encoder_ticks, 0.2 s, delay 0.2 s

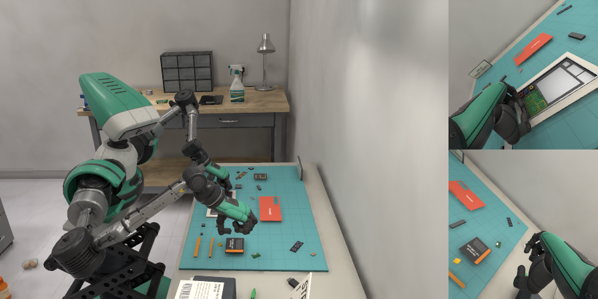R joints 96 80 -55 107 86 -79 16, 541 -358 139, 0 0 -100, 98 18 0, 16, tips 17 25 106, 17 69 107, 6 43 74, -10 40 66, -22 39 60. L joints 138 43 -117 135 66 -71 96, 454 74 11, -1 0 -100, -100 1 1, 4, tips 18 -32 107, 18 -59 108, 7 -45 63, -10 -43 56, -22 -42 51. Torso joints 136. Base. Camera 583 -1165 752, -8 91 -40, 100 6 -4
3135,2955,1428,3261,3024,1145,2227,16,17,25,106,17,69,107,6,43,74,-10,40,66,-22,39,60,3622,2534,719,3581,2803,1236,3145,4,18,-32,107,18,-59,108,7,-45,63,-10,-43,56,-22,-42,51,136,0,0,2048

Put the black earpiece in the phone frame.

3136,2955,1428,3260,3024,1145,2226,16,17,25,106,17,69,107,6,44,75,-9,40,66,-21,39,60,3622,2533,719,3581,2801,1237,3146,6,18,-30,107,18,-60,108,7,-45,63,-10,-44,55,-21,-42,51,136,0,0,2048
